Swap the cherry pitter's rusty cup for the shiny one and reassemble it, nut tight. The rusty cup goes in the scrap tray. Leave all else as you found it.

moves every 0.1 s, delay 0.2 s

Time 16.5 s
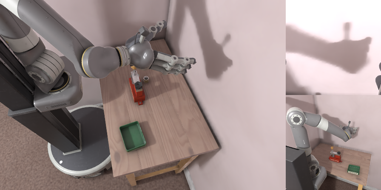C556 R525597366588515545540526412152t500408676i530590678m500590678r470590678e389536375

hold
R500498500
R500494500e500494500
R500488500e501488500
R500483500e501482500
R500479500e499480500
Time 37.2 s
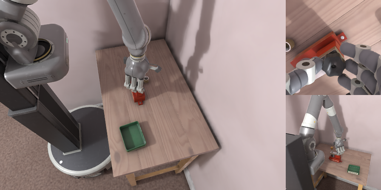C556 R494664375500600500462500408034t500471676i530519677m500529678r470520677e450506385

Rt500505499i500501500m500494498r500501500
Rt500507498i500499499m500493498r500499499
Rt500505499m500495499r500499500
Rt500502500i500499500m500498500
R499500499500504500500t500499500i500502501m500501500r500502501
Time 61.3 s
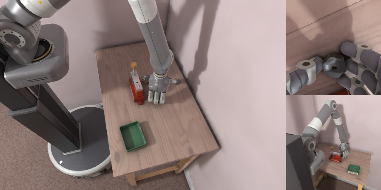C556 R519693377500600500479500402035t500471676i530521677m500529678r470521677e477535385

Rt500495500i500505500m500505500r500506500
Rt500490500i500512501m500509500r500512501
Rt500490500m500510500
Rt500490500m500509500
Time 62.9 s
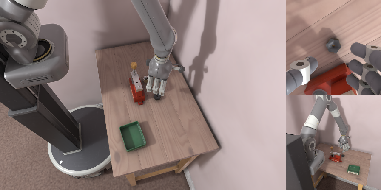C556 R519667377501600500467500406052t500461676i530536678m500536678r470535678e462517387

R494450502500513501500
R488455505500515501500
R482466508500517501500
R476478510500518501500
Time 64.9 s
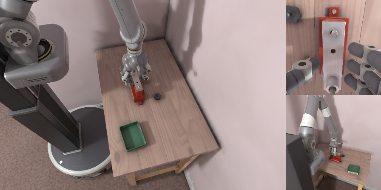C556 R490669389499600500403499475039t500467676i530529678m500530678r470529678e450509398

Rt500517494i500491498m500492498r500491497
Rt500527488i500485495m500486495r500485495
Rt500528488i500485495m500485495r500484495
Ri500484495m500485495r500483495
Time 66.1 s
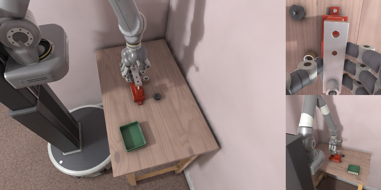C556 R490659390500600502404500474026t500474675i530524677m500524677r470524678e443505398

R497517534512487507500
R496519535513487507500
R496519535513487507500e531521488
R496519536512487507500e531524489
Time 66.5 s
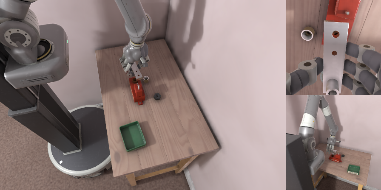C556 R488663402490599514409496459026t500474675i530524677m500524677r470524678e449507395

R497519536513487507500e531527492
R496520536513486507500e531530495
R496522534512487506500
R498526525509491505500
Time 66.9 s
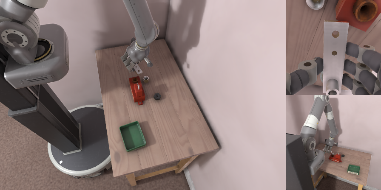C556 R486671418475593527419495441026t500474675i530524678m500524677r470524678e462518392

R499528515506495503500
R499523506
R500516501
R499507500
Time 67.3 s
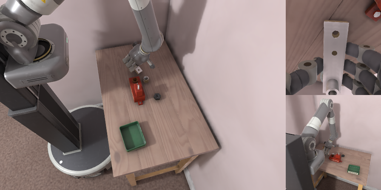C556 R485682429463586534429498429026t500474675i530524678m500524677r470524678e474532392

hold
hold
R500501500
Rt500520492i500488496m500489497r500487496
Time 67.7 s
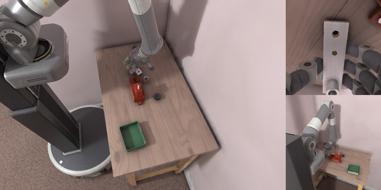C556 R485686430463586535429499429026t500474675i530524678m500524677r470524678e476535392

Rt500507498i500496499m500496499r500496499
Rt500499500i500501500m500501500r500501500
R500501500t500498500i500502500m500502500r500502500
Rt500497500i500503500m500503500r500503500
Rt500496500i500504500m500504500r500504500
Rt500491500i500509500m500508500r500509500
hold
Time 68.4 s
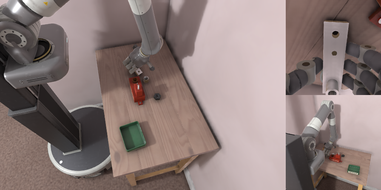C556 R485687430463586535429499429032t500471675i530527678m500526677r470526678e476535392

Rm500506500
Rt500497501
R500499499
R503496497
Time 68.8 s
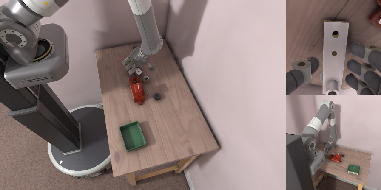C556 R485687430463586535429499429047t500464675i530535678m500534678r470534678e476535392

R506493494
R508490492
R509488490
R513482486497503498500
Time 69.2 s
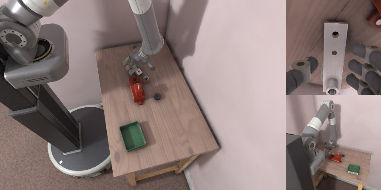C556 R486685428463586535429499429050t500462676i530535678m500535678r470535678e476534391

R515478480494506497500
R512477478492509495500
R507480477490511494500
R502484477489512494500
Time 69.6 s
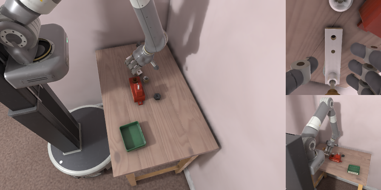C556 R491678422467589533426498433050t500462676i530535678m500535678r470535678e471528390

R497488478489512494500
R494491478489512494500
R493492478489512493500
R492492479488512493500
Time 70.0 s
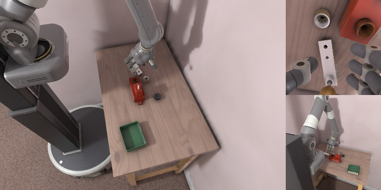C556 R493671412481595524415496448050t500462676i530535678m500535678r470535678e461517393

R492493479488512494500
R492497481489511494500
R493501483490510495500
R496506488493507497500
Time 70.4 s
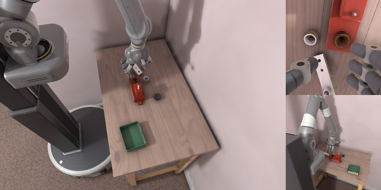C556 R490667403493599512407498463050t500462676i530535678m500535678r470535678e451510399

R498510495
R499508498
R500503499499500500500
hold
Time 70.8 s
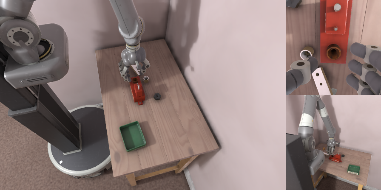C556 R488669396500600501403500475050t500462676i530535678m500535678r470535678e449510404

hold
R500505500t500503500i500497500m500497500r500497500
R500511500t500507499m500498500
R500517500t500503500
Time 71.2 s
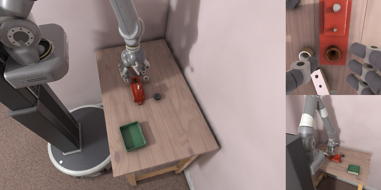C556 R488670396500600500403500475050t500462676i530535678m500535678r470535678e449511405

R500519500t500507499i500497500m500497500r500497500
R500516500t500515496i500492499m500492499r500492498
R500511500t500507500i500494500m500494500r500493500
R500507500t500503501i500491501m500490501r500496501
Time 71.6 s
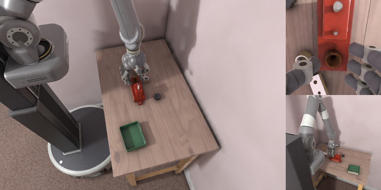C556 R488677396499600500403499475043t500467676i530532678m500533678r470532678e455515404

R500503500t500495502i500497501m500497501r500497501
Ri500496500m500496500r500495500
Rt500508498i500497499m500497499r500496499
Rt500521493i500491497m500491497r500491497
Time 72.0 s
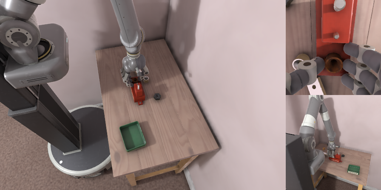C556 R488680396500600500403500475029t500473676i530524678m500525678r470526678e458517404

Rt500531487i500486495m500485495r500487495
Rt500527488i500489496m500486495r500490496
R498494500t500521491i500493498m500481494r500493498e495495495
R497485499500501500500t500514495i500499500m500483495r500499500e488489496
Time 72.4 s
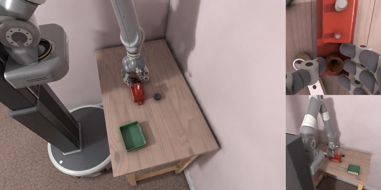C556 R489680396500600500403500475024t500479674i530516676m500526678r470516675e458517404

R497473496500504500500t500508498i500503502m500483496r500502502e477481501
R499464493500507500500t500505499i500505502m500484496r500504502e471477503
R501464483500511500500t500501500i500506502m500486496r500506502e472479497
R501469471500515501500t500500501i500505502m500487497r500506502
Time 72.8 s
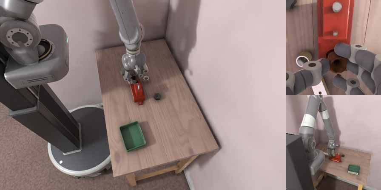C556 R488674396500600500402500478024t500483673i530511674m500530679r470511674e452512403

R501481461500517501500t500499501i500505502m500489497r500505502
R502492455500518500500i500504501m500491497r500504501
R502498451500518500500t500501500m500493498r500503501
R501499450500518500500t500501499i500503500
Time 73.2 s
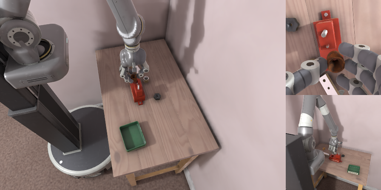C556 R488661384500600500400500499026t500478675i530517677m500527679r470518677e443505399

R501500450499518500500r500502500
R501500451499518500500i500501500m500493498r500501500
R502500451500518500500t500505498i500499500m500493498r500499500
R502500450500518500500t500509497i500497499m500491497r500497499
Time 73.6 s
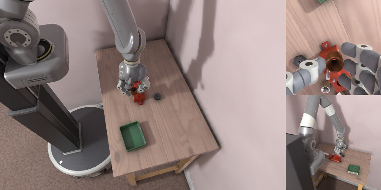C556 R489660363500600501404500526027t500475676i530521677m500526678r470520677e448506391

R501500450499518500500t500512496i500495499m500490497r500496499e513508479
R501501451499518500500m500489497
R501506454500517500500
R501513459500517500500t500508498m500489497
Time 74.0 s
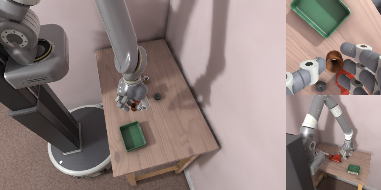C556 R490660341500600500414500552025t500477675i530518676m500526678r470519677e454509382

R501522470499514500500t500506498i500501500m500490497
R500527481499511500500t500504499i500502501r500501500
R500524491499507500500t500503499m500491497
R500517498499504500500t500502500i500502501m500492498r500502501
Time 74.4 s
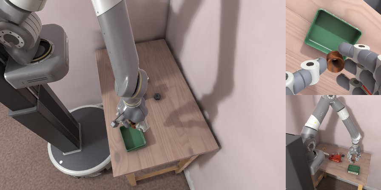C556 R490666323500600501430499571025t500478675i530516676m500527679r470517676e463516373

R500508500t500502500i500502501r500502501
R500502500500500499500m500493498r500502501
Rt500502499i500502500
Ri500502500m500495499r500502500
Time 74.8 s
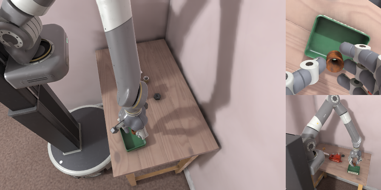C556 R490674321499600500436500576026t500476676i530518677m500526679r470519677e468522370

R500501501t500502499
R499507500
R498515498t500505498i500499500m500493498r500499500
R498524496t500507498i500498500m500492498r500498500
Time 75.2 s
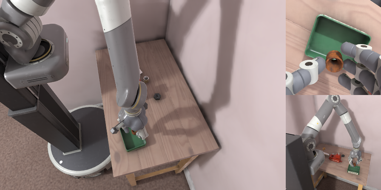C556 R491674321500600500435500576027t500475676i530520677m500526679r470520677e468522369

R498529497e511518480
R498524498
R499516500m500493498
R500507501t500504499
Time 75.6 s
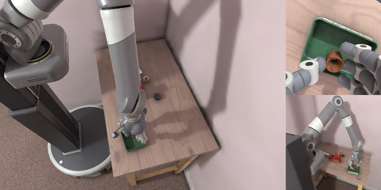C556 R490683320500600500435500576026t500476676i530519677m500526679r470520677e472528364

Rt500502499i500501500m500494498r500501500
R500500500r500502500
Rt500501500i500502501m500495499
Ri500501500m500496499
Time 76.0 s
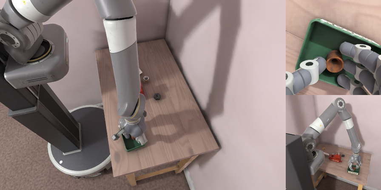C556 R490689320500600500435500576026t500476676i530519677m500526679r470519677e474531361

Rt500501500i500499500m500499500r500499500
Rt500500499i500500499m500501500r500499500
Rt500499500i500502500m500503500r500501500
Rt500497500i500504500m500504500r500503500
Rt500496500i500505500m500505500r500505500
Rt500493500i500509501m500505500r500509501
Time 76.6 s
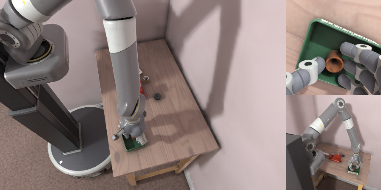C556 R490689320500600500435500576029t500474676i530520677m500527679r470520677e474531361

Rm500502500
hold
R500499500i500503500r500503500
R500498500
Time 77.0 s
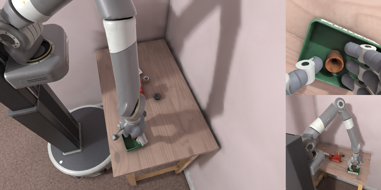C556 R490689320500600500435500576040t500469676i530528678m500532679r470528678e474531361

R500493500
R500486500
R500476500500498500500
R500467500500495500500t500498500i500502500m500501499r500502500
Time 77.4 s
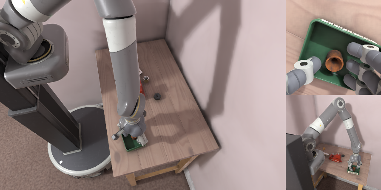C556 R490687320500600500435500576041t500467676i530531678m500532679r470531678e473530362

R500460501500490500500
R500457502500484500500
R500462505500481500500m500501500
R501469509499481500500e476477509
